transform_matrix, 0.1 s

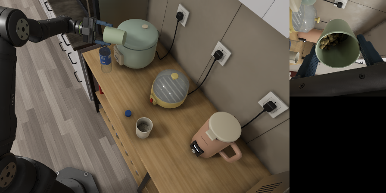R 687 -129 266, 0 -100 3, 50 3 86, 74. Camera 12 -412 891, 53 5 -84, 25 -96 10
matrix: 0.864 0.503 0.005 0.687 -0.010 0.027 -1.000 -0.129 -0.503 0.864 0.028 0.266; gripper: 0.074

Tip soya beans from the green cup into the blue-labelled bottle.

matrix: 0.965 0.262 0.004 0.679 -0.006 0.035 -0.999 -0.129 -0.262 0.964 0.035 0.267; gripper: 0.069
